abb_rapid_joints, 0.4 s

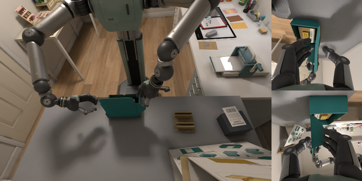R joints 86 42 -115 68 -21 62 -42, 614 -146 980, -12 88 -46, -99 -14 -1, 32, tips 0 -26 145, 23 24 146, 0 24 146, -23 24 146. L joints 110 36 -121 88 -49 31 -27, 614 142 1038, 2 -43 -90, 100 7 -1, 31, tips 0 26 145, 23 -24 146, 0 -23 146, -23 -24 147. Torso joints 788. Base. Camera 981 195 1666, -56 -12 -82, -5 99 -11
T_ROB_R: MoveAbsJ [86.1,41.8,-115.2,67.9,-21.1,61.5,-42.4], vmax, fine, tool0;
T_ROB_R: g_MoveTo 32.2;
T_ROB_R: Set_thumb [0.0,-25.8,144.8];
T_ROB_R: Set_index [23.0,23.6,146.3];
T_ROB_R: Set_middle [0.0,24.1,146.4];
T_ROB_R: Set_ring [-23.0,23.9,146.4];
T_ROB_L: MoveAbsJ [110.4,36.5,-120.7,87.7,-49.0,30.7,-26.5], vmax, fine, tool0;
T_ROB_L: g_MoveTo 31.3;
T_ROB_L: Set_thumb [0.0,25.5,145.0];
T_ROB_L: Set_index [23.0,-24.1,146.4];
T_ROB_L: Set_middle [0.0,-23.5,146.3];
T_ROB_L: Set_ring [-23.0,-23.8,147.1];
Set_torso [788.0];
Set_base [0.0,0.0,0.0];

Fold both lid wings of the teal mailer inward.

T_ROB_R: MoveAbsJ [83.6,31.4,-117.8,54.6,-18.7,75.7,-45.3], vmax, fine, tool0;
T_ROB_R: g_MoveTo 32.4;
T_ROB_R: Set_thumb [0.0,-25.1,144.8];
T_ROB_R: Set_index [23.0,22.8,146.2];
T_ROB_R: Set_middle [0.0,23.5,146.2];
T_ROB_R: Set_ring [-23.0,24.0,146.3];
T_ROB_L: MoveAbsJ [105.5,37.8,-118.5,91.1,-46.6,21.8,-18.2], vmax, fine, tool0;
T_ROB_L: g_MoveTo 31.7;
T_ROB_L: Set_thumb [0.0,25.8,145.1];
T_ROB_L: Set_index [23.0,-24.5,146.4];
T_ROB_L: Set_middle [0.0,-23.8,146.4];
T_ROB_L: Set_ring [-23.0,-23.7,147.2];
